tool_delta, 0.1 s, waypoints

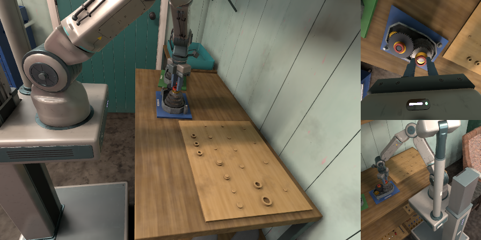R 44 429 842, 2 100 2, 65 0 -76, 28. Base. Camera 1341, 9 59 80, 99 -15 0

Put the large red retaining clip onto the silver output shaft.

R501501503500500500472 B500500500
